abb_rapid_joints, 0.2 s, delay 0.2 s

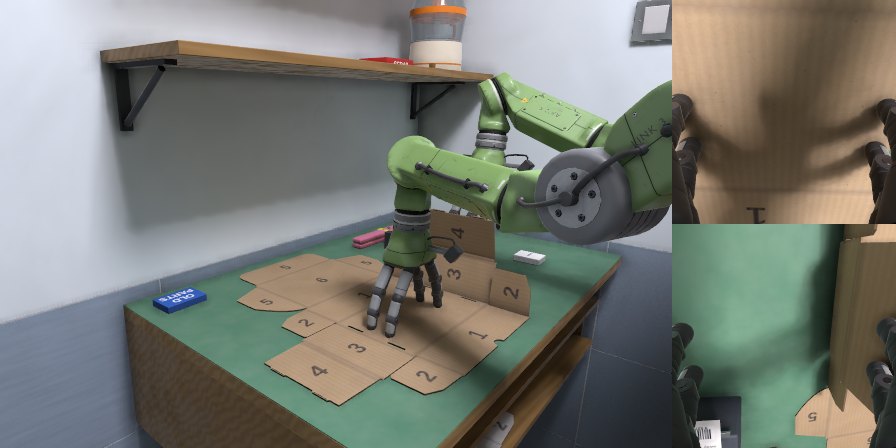R joints 7 5 41 65 131 146 28, 535 -214 126, 1 16 -99, 0 99 16, 126, tips 18 -74 147, 18 75 146, -18 74 147, -18 -74 147. L joints -20 20 13 62 141 116 71, 537 32 15, 1 0 -100, -1 100 0, 126, tips 19 75 146, 18 -74 147, -18 -74 147, -18 74 147. Torso joints 718. Base. Camera 135 671 366, 64 -72 -26, -75 -67 1
T_ROB_R: MoveAbsJ [6.9,4.7,41.4,65.4,131.5,145.6,28.4], vmax, fine, tool0;
T_ROB_R: g_MoveTo 126.1;
T_ROB_R: Set_thumb [18.4,-73.5,146.8];
T_ROB_R: Set_index [18.4,74.7,146.1];
T_ROB_R: Set_middle [-18.4,73.9,146.9];
T_ROB_R: Set_ring [-18.4,-74.3,146.8];
T_ROB_L: MoveAbsJ [-19.8,19.8,13.3,61.8,141.2,116.3,71.3], vmax, fine, tool0;
T_ROB_L: g_MoveTo 126.1;
T_ROB_L: Set_thumb [18.6,74.6,146.5];
T_ROB_L: Set_index [18.4,-74.1,146.6];
T_ROB_L: Set_middle [-18.4,-74.2,147.1];
T_ROB_L: Set_ring [-18.4,74.1,146.5];
Set_torso [717.9];
Set_base [0.0,0.0,0.0];

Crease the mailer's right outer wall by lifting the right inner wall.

T_ROB_R: MoveAbsJ [-1.9,-0.8,60.1,54.4,120.3,150.5,30.4], vmax, fine, tool0;
T_ROB_R: Set_thumb [18.4,-73.6,146.8];
T_ROB_R: Set_index [18.4,75.6,145.9];
T_ROB_R: Set_middle [-18.4,74.8,146.0];
T_ROB_R: Set_ring [-18.4,-74.0,146.9];
T_ROB_L: MoveAbsJ [-18.5,21.2,8.7,68.9,137.4,122.8,66.2], vmax, fine, tool0;
T_ROB_L: g_MoveTo 121.6;
T_ROB_L: Set_thumb [18.0,67.7,148.8];
T_ROB_L: Set_index [18.4,-69.6,148.4];
T_ROB_L: Set_middle [-18.4,-71.9,147.7];
T_ROB_L: Set_ring [-18.4,68.8,148.5];
